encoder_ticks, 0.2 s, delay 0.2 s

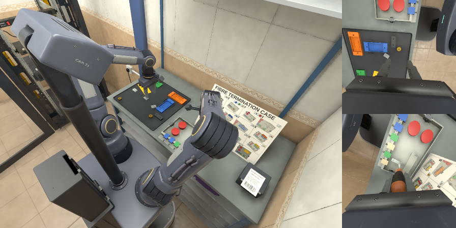R joints -14 20 6 105 -24 64 -91, 413 -140 193, 0 0 -100, 84 54 0, 29. L joints 21 9 34 107 -26 73 -67, 382 220 233, -1 0 -100, -100 0 1, 46. Torso joints 575. Base. Camera -74 -364 902, 48 44 -76, 69 -72 2
1894,2273,2115,3246,1780,2776,1008,29,2287,2148,2437,3269,1754,2874,1282,46,575,0,0,2048

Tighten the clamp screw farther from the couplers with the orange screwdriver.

1946,2276,2177,3245,1758,2783,656,0,2287,2148,2437,3269,1754,2874,1282,46,575,0,0,2048
